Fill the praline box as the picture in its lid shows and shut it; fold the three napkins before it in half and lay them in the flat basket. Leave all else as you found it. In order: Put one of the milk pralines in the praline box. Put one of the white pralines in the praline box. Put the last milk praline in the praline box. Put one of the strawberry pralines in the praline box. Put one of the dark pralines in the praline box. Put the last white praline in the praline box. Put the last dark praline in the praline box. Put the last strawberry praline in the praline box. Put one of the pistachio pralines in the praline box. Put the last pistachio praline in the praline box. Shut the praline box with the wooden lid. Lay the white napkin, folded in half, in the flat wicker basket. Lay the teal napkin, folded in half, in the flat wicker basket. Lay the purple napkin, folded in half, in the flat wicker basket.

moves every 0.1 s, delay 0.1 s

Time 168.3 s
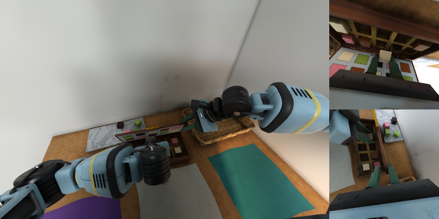C544 R515597328444578526482458589022e615549281 L482614320486571569402500480028e415591278 E494543

L500508512
L498510506
L499509502
L500506501
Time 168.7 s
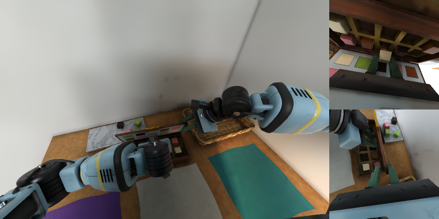C544 R515597328444578526482458589022e615549281 L482618324487572569402500481028e415592277 E494543

hold
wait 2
L500501500
L500502500
L501504500
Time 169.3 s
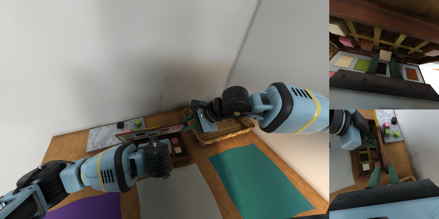C544 R515597328444578526482458589022e615549281 L482619324487572569402500481028e415592277 E494543

L502505501
L502505500
L501505500
L501506500
